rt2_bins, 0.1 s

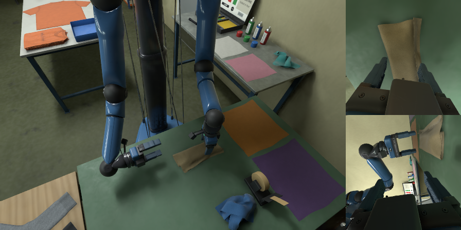R 452 -194 273, -1 100 0, 0 0 -100, 90. L 506 38 214, 0 1 -100, 95 -31 0, 72. Base. Camera 834 -309 1007, -56 27 -78, 42 91 2

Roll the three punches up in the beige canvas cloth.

0 128 128 128 128 128 128 10 126 126 128 128 128 143 52 128 128 128
